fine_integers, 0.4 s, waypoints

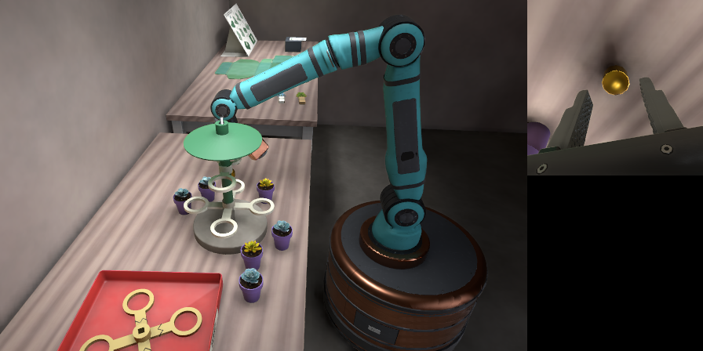R 659 -201 53, 0 0 -100, -88 -47 0, 51. Base. Camera 779 913 747, -18 -81 -56, -97 22 -1
65899,-20058,5270,-26911,16206,11,5104,0,0,0

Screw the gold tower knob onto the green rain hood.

65787,-20058,1752,-26914,16198,15,5104,1,-5,0
